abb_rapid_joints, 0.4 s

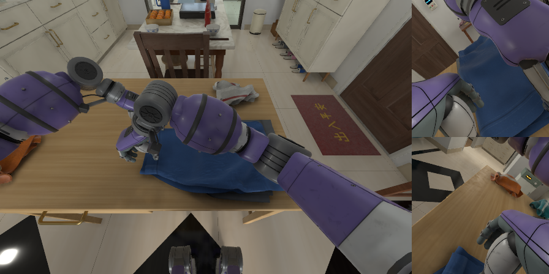R joints 83 0 -65 98 56 -81 -9, 385 188 825, 0 -6 -100, 0 100 -6, 54, tips 15 12 124, 21 81 125, 4 81 125, -12 82 121. L joints 85 52 -53 90 104 -75 -64, 507 189 824, 0 -7 -100, 0 100 -7, 54, tips 15 -12 124, 21 -81 126, 4 -81 126, -12 -82 122. Torso joints 346. Base. Head 0 54. Camera 182 0 1216, 58 0 -81, 0 -100 0
T_ROB_R: MoveAbsJ [83.2,0.2,-65.0,98.2,56.1,-81.0,-9.0], vmax, fine, tool0;
T_ROB_R: g_MoveTo 54.0;
T_ROB_R: Set_thumb [14.7,12.3,124.3];
T_ROB_R: Set_index [21.4,81.1,125.2];
T_ROB_R: Set_middle [3.9,81.5,125.3];
T_ROB_R: Set_ring [-12.5,81.6,121.1];
T_ROB_L: MoveAbsJ [84.7,52.0,-53.1,89.8,104.0,-75.4,-63.5], vmax, fine, tool0;
T_ROB_L: g_MoveTo 53.8;
T_ROB_L: Set_thumb [14.7,-12.3,124.5];
T_ROB_L: Set_index [21.2,-81.0,125.7];
T_ROB_L: Set_middle [3.5,-81.2,125.6];
T_ROB_L: Set_ring [-12.5,-82.0,121.7];
Set_torso [346.4];
Set_base [0.0,0.0,0.0];
Set_head [0.0,54.5];

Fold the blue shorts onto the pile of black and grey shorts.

T_ROB_R: MoveAbsJ [82.9,0.3,-65.2,98.0,55.9,-80.5,-9.3], vmax, fine, tool0;
T_ROB_R: g_MoveTo 56.0;
T_ROB_R: Set_thumb [14.7,11.5,124.3];
T_ROB_R: Set_index [21.4,82.1,125.2];
T_ROB_R: Set_middle [3.9,81.6,125.3];
T_ROB_R: Set_ring [-12.5,82.6,121.1];
T_ROB_L: MoveAbsJ [84.4,51.8,-53.2,89.5,103.8,-75.2,-63.8], vmax, fine, tool0;
T_ROB_L: g_MoveTo 55.8;
T_ROB_L: Set_thumb [14.7,-11.3,124.4];
T_ROB_L: Set_index [21.2,-81.2,125.7];
T_ROB_L: Set_middle [3.6,-81.3,125.6];
T_ROB_L: Set_ring [-12.5,-83.0,121.7];
Set_base [-0.1,0.1,0.0];
